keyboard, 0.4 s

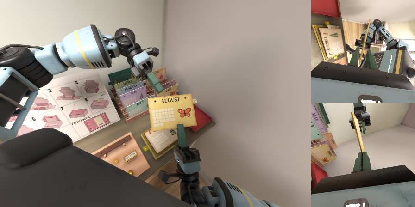R 85 320 184, -14 -56 81, 7 -82 -56, 3. L 12 239 294, 58 54 -61, 10 -80 -60, 22. Base. Head 22 47. Camera 515, 0 73 68, 100 0 0

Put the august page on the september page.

R> d1 f30 w7 k10 q7 l4 x3 L> a29 f22 w26 i11 q4 j9
